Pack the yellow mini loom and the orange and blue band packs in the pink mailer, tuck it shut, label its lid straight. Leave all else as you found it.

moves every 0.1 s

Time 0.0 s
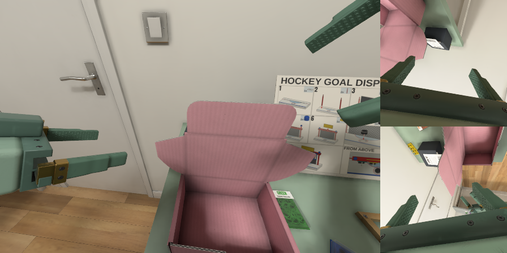C533 R538509287450573547480542412110e615516286 L461542297555550567421506560110e379561244

R500499499 L500499499
R500498499 L500498499
R501494498e502494496 L500493499e498489495
R501488497501500500500e504489493 L501487498501500500500e497481490
R501482496e504483490 L501481497e498475487
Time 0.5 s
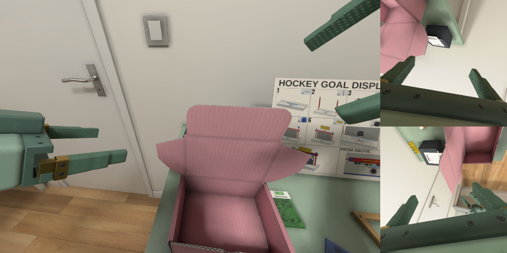C533 R538508288450573547480543412110e615517286 L461542298555549568421505561110e377560244

R501478497e504480490 L500478497e499473488
R500474499e502477490 L500474499e500470490
R500473499e501477491 L500473499e501471491
R500476499e502478491 L500475499e502474491
R501479499e503480491 L500478499e502477491
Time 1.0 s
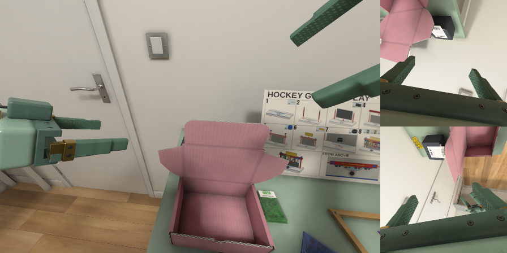C533 R537507294450573547480543412110e614517288 L460540304555549568421505561110e376557245

R501479499e503481492 L500479500e502477491
R500479500e502481492 L500480500e502478491
R500480500e502481492 L500480499e502479492
R500481499e502482493 L500481499e503480493
R500479499e502481493 L501479499e503479493
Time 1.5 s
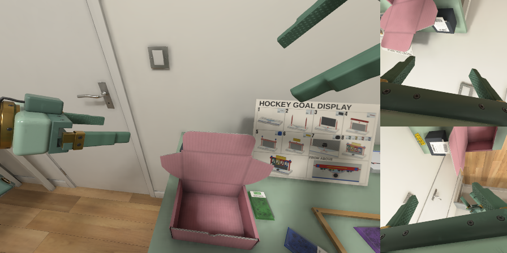C533 R535508300450573547480543412110e614518289 L458541310555549567421505561110e376557246

R500478500e502479492 L501479500e503477492
R500478500e502479492 L500478499e503477492
R500478500e502479493 L499478500e503477492
R500477500e501478493 L500476500e503475493
R500477500e502478493 L500477500e503475493
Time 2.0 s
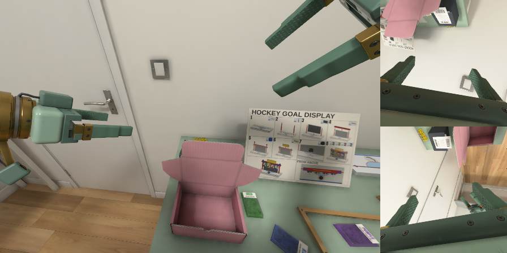C533 R534508306450573547480543412110e613519291 L457541316555549567421505561110e376557248

R500478500e502478493 L500478500e503476493
R500477500e501478493 L500477500e503476494
R500477500e501478494 L500478500e502476494
R500479500e501480494 L500480500e502478494
R500480501e501480495 L499480500e502479495
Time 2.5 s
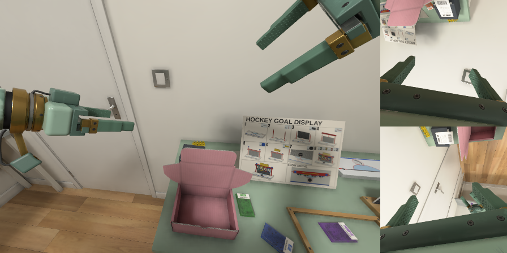C533 R532509311450573547480543412110e612519293 L455542321555549567421505561110e376556250

R500482501e501482495 L500482500e502480495
R500486501e502484496 L500486501e502482494
R500491501e502489497 L500492501e502487495
R500497500499500500500
R500500500 L500500500499500500500
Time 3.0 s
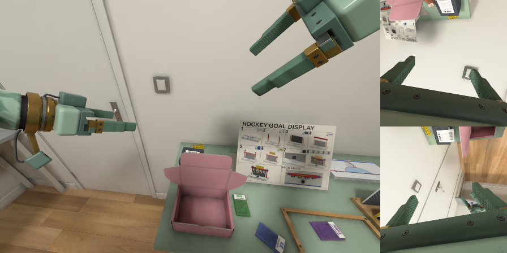C533 R531512315450573546480542412110e612520294 L455545325555550567421505561110e376556251

hold
hold
hold
hold
R499500499500499500500
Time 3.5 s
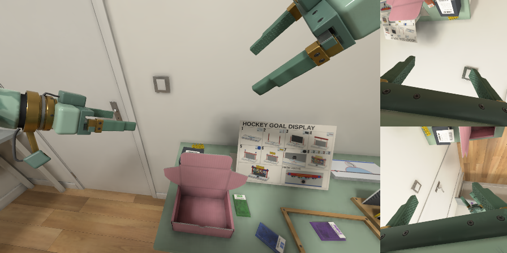C533 R531511315450573546480542412110e612519294 L454545324555550567421506561110e376556251

R496501499499497501500
R491503497498495502500e500502501
R487504495497492503500e500502501
R483505493495489504500e499504503
R479506491493486506500e498507505 L500499499
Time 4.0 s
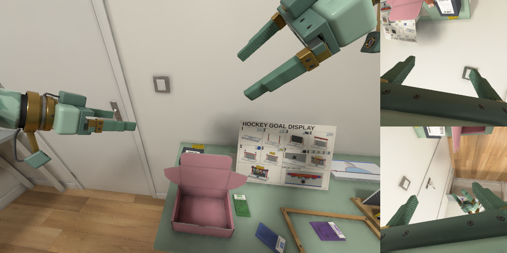C533 R525514313441573534490535407110e612521295 L455545325555550567421506561110e376556251

R474506488492484509500e498510506
R472504485490483512500e498511506
R470500482487483515500e497512507
R469494480484483519500e499514506
R469488481482484523500e498515506
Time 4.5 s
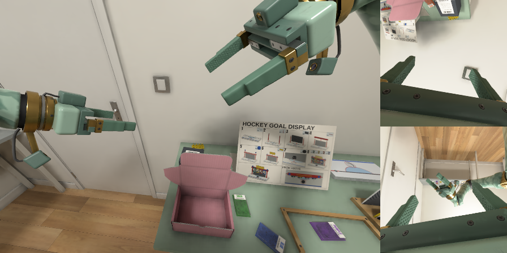C533 R510514304419558498513514402110e611526299 L454545324555550567421506561110e376556251

R471480484479486526500e497515506
R474473490475490528500e499518506
R478467500471494530500e498519506
R483464514468499531500e499521505
R488464530465505531500e499521504
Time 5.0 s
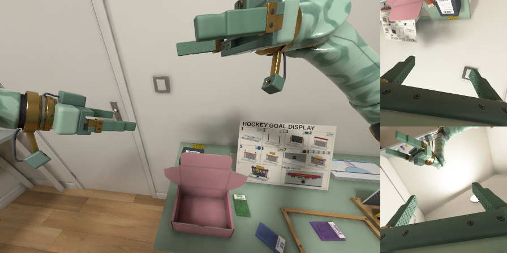C533 R498498305404503473526476406110e609535302 L454545324555550567421506561110e376556251

R493470547463510528500e498520504
R499480562461514525500e497522504
R503495576458518522500e498523503
R508514584457522517500e499523501
R511536587456524512500
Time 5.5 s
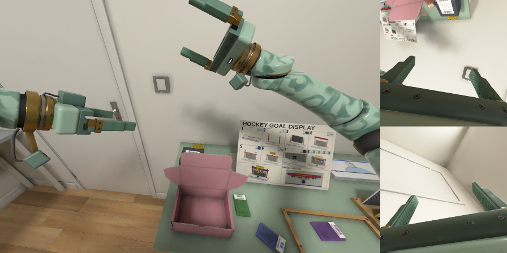C533 R499496341409461517519425436110e609546303 L454545324555550567421506561110e376556251

R514554583457524507500e500521499
R516572576456523502500e499520499
R518584563458522497500e500518498
R519593548460520493500e500519497
R519595532463517491500e500516497
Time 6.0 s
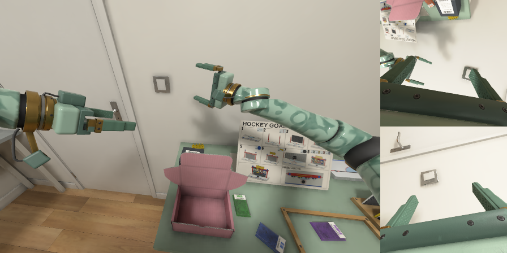C533 R507536375427497568504400500110e608556302 L454545324555550567421506561110e376556251

R518593518466514489500e500514497
R518586507469512489500e500512497
R517578498472509489500e500511497
R516566491476506489500e500509498
R513554488480504490500e500508498
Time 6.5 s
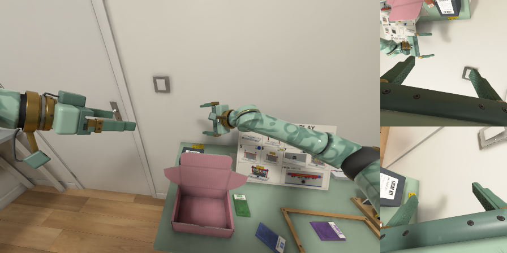C533 R516577376442545568489413548110e609562301 L454545324555550567421506561110e376556251

R510542488484503492500e499506499
R508530490488502494500e499504499
R505518493493501497500
R502508496
R501502499499500499500
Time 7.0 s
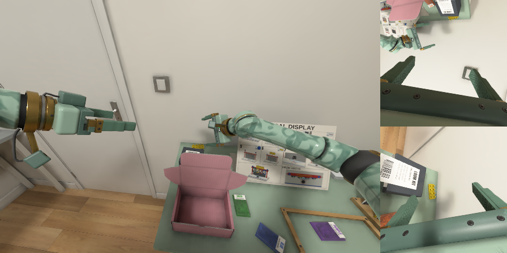C533 R518589372447559562485422561110e609565300 L454545324555550567421506561110e376556251

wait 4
R499498499
hold
hold
hold
B500500499
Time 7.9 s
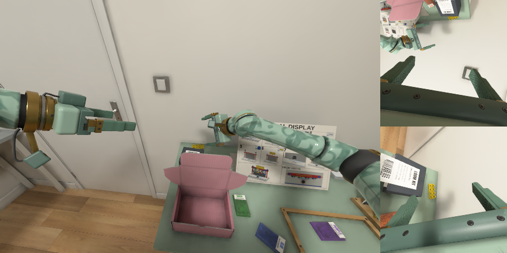C533 R518588372448559561484423561110e608564300 L454545324555550567421506561110e376556251

B500502495
B499504487
B499507478
B499510470
R501499499 B499513462
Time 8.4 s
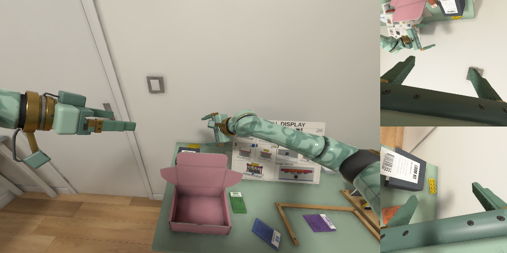C533 R518588372448559561484423561110e608565300 L454545324555550567421506561110e376556251

B498515454
B498518446
B498520440
B498522434
B498523429
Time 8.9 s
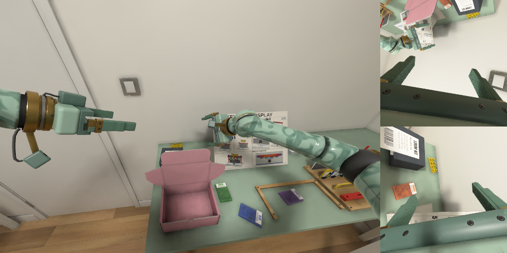C533 R519588372448559561484423561110e608564300 L454545324555550567421506561110e376556251

B498525425
B498526421
B498527417
B499528415
B499528415
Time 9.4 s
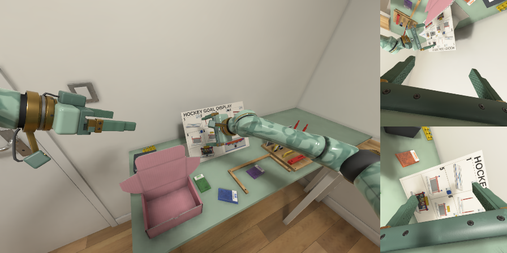C533 R519588372448559561484423561110e608564300 L454545324555550567421506561110e376556251

B498528415
B498528415
B498528416
B498527417
B498526420
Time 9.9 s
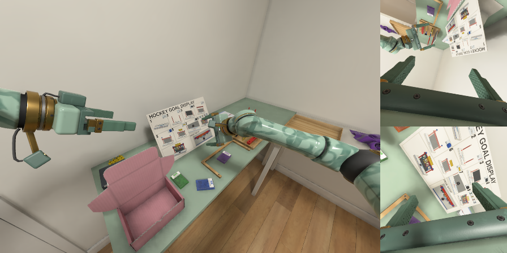C533 R519588372448559561484423561110e609564300 L454545324555550567421506561110e376556251

B498525423
B498523429
B498521434
B498520440
B498518447
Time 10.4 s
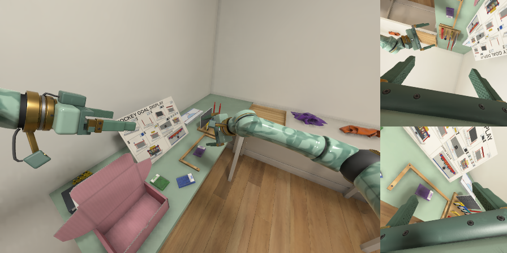C533 R519588372448559561484423561110e609564298 L454545324555550567421506561110e376556253

B499515454
B499512462
B499510470
B499507478
B499504487
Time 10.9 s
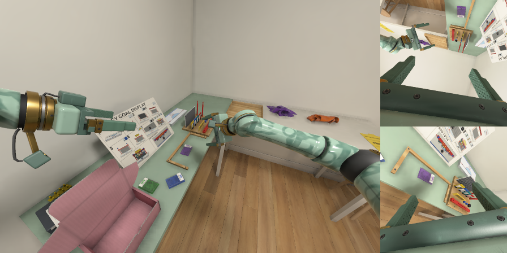C533 R519588372448559561484423561110e609564300 L454545324555550567421506561110e376556251

B500502495
hold
hold
hold
hold
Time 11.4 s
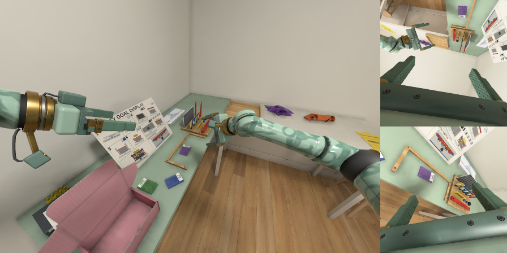C533 R519588372448559561484423561110e609564300 L454545324555550567421506561110e376556251

R493507494495498499497 L493506501498495497500
R485517489489496498490 L484513504495489493500
R475527483483495496500 L474522506491483489500
R470534479478494494494 L468527507489478486500
R467538476475494492500 L465530507489476484500
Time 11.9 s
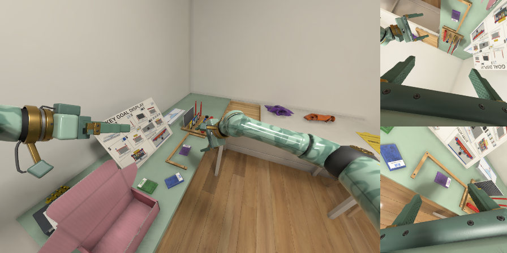C533 R510599366448574543476439575094e600565306 L445553327546550573411524540110e373559243

R467537475475494492495 L465530507489475484500
R468536474476494491500 L467530507489475484500
R469536475477494491500 L469530506489475484500
R470538476478493491500 L469530505489475484500
R472537477479492491500 L470529504490475484500
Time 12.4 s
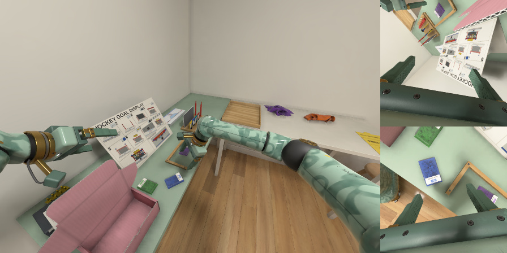C533 R493619353458591501459481589089e577568314 L428569330527554579416554492110e370564234

R479531482484493493500 L472529503490475484500
R487523488489495496500 L474528503490475484500
R495513494494498498500 L476527503490475484500
L478528502490475484500
L479528502491475484500
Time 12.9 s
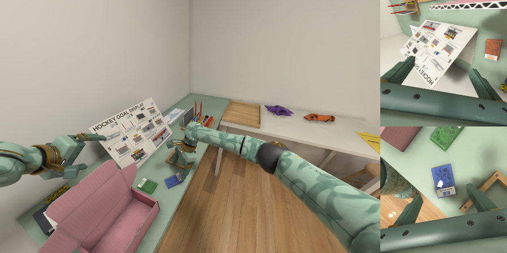C533 R486629347466592481452501588089e563572315 L414584332509563577448569450110e371567231

L480528502491474484500
L482527501490474484500
L484527501490474484500
L485526501491474484500
L487526500491474484500
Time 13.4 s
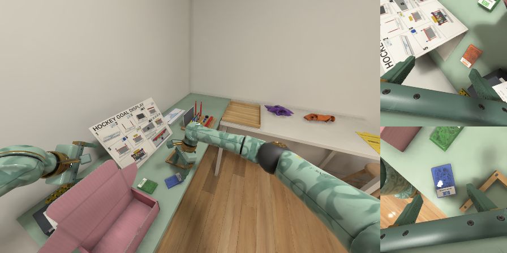C533 R486629347466592481452500588089e563572315 L405598333495574567499567426110e373572234

L489525500490474484500
L490525500490475485500
L492524500490474485500
L493524500491474485500
L495523500491474485500
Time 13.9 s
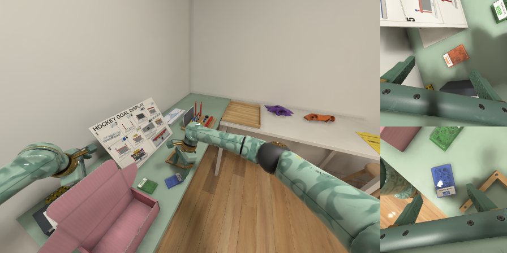C533 R486629347466592481452500588089e563572315 L400612333491586549551547428110e377576240

L496522500490475485500
L498521501490475485500
L498521501490474485500
L500521500490474485500
L501519500490476485500
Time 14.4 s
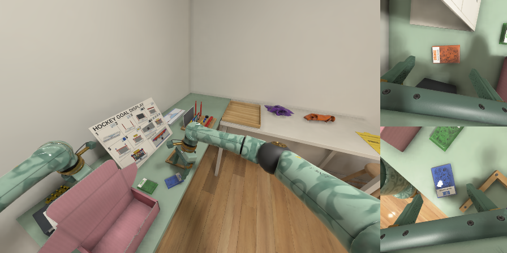C533 R486629347466592481452500588089e563572315 L398623334498595530588516455110e382578247

L502515501492480488500
L501510501494485491500
L501505500497492495500
hold
hold
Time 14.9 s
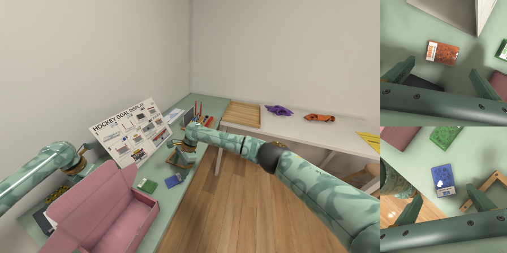C533 R486629347466592481452500588089e563572315 L399628334506597522597500476110e384579251

hold
hold
hold
R500500500
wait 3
L500510503
L500520507
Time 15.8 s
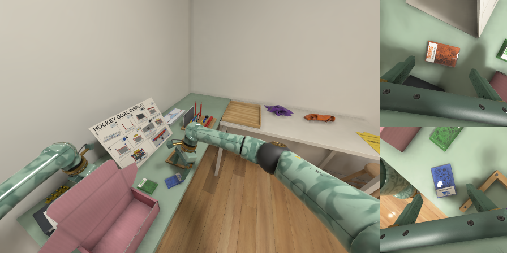C533 R486629348466592481452500588089e563572315 L399631335506597522597500475110e385580251

L500530510
L500532511
L501528508
L501521505
L500511502
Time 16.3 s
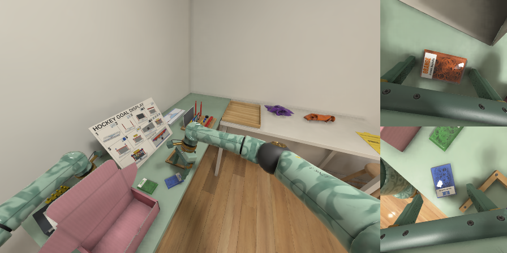C533 R486629348466592481452500588089e563572315 L399644339506598521597500475110e391585255

L500504500
hold
hold
R500500500 L500501500
L500499500500500499470
L500498500
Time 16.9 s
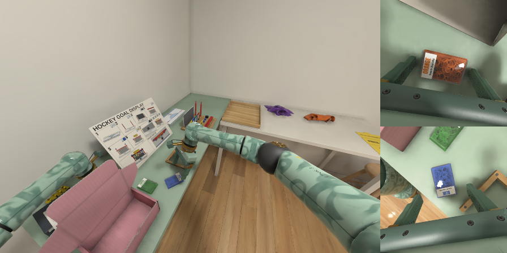C533 R486629348466592481452500588089e563572315 L399644339505597522597501476093e391585255

hold
hold
L500497499
L500488497500500500496
L499476494
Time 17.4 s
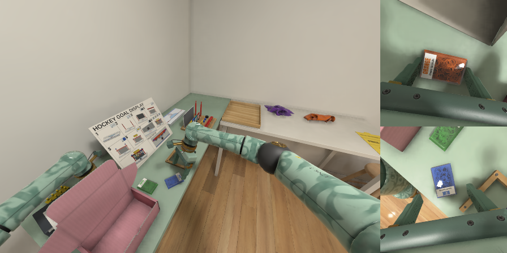C533 R486629348466592481452500588089e563572315 L399643339506597522597500476083e391585254

L498460491
L499450488499500499500
L503444486497500497500
L507444485496501495500
L509444486495501494500
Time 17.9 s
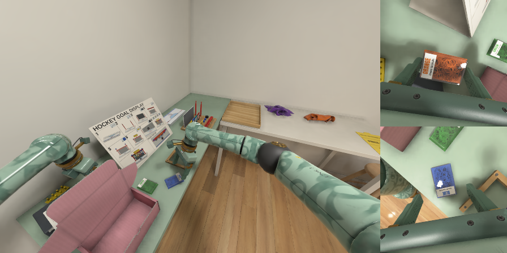C533 R486629348466592481452500588089e563572315 L400618333509598520597496476083e382575251

L510444485495500493500
L513445485495499494500
L517446485495497494500
L522448485495496494500
L525449484496494494500
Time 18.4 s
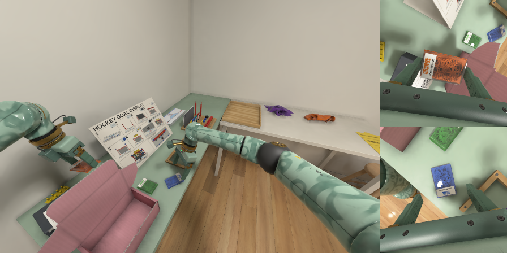C533 R486629348466592481452500588089e563572315 L407590326518597513597484480083e378560253

L528450484496493495500
L530452484496491496500
L534454484496489496500
L537456483496487496500e504471507
L540460481496484497500
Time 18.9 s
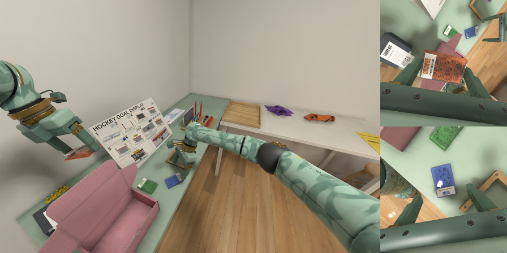C533 R486629348466592481452500588089e563572315 L423566318523597512597477498083e377544255

L542465480496481498500
L544475478496476499500
L544488477496473501500
L537510477497472504500
L528531479498473505500
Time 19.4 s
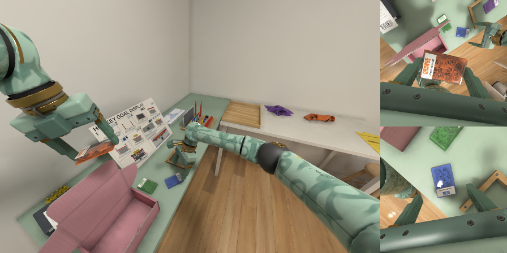C533 R486629348466592481452500588089e563572315 L444558307516598515589479541083e381529258

L516546483498477506500e504508508
L507552487499483507500e503516509
L501556490499488507500e503522509
R499501499500500500497 L499556492500492507500
R496508497 L498556494500496507500
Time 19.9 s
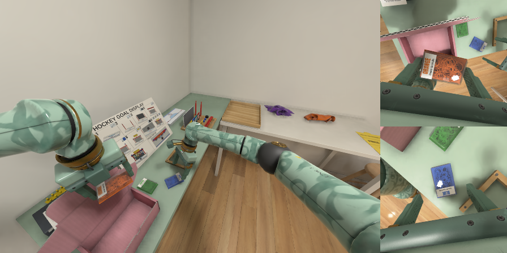C533 R486629347466592481452500588086e563572315 L449585301499599516575490565083e383537262

R491516495500500500496 L497556496501498507500
R488524493 L496555497501500507500e505534506
R487528493501500500496 L497554498501501507500e506537505
R489526493 L497544498501501506500
R493519495 L498531498501501504500
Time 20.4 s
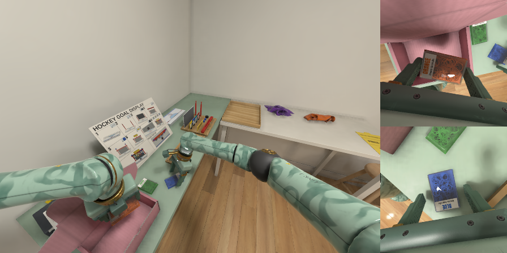C533 R481641345466592481452500588078e557578313 L447613299487598517575499566083e387554265

R496510497 L499516499
hold
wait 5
L500499500
hold
hold
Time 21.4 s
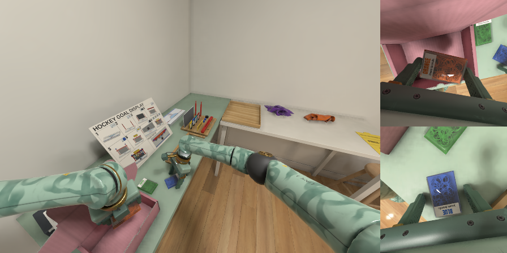C533 R480644344466592481452500588078e555579312 L447617299486597517576499565083e387556266

hold
Le501490503
Le502474506
Le506462509
L500499499499500500500e509458509
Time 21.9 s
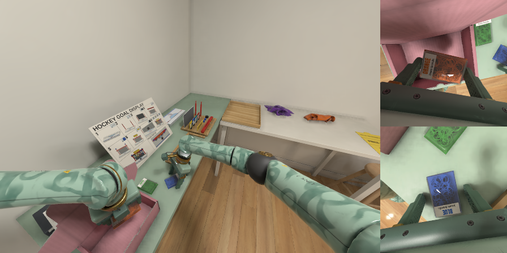C533 R480643344466592481452500588078e556579312 L447617299485597518576499565083e388547268

Le513456509
Le516456508
L500499500500500500500e518457507
Re501501500 L500499500e523458507
Le528457506
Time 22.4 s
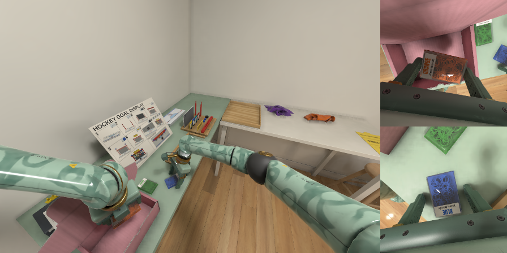C533 R480644344466592481452500588078e555579312 L447617299485597517576500565083e397525272

Le531461505
Le521473502
L499499500
hold
hold
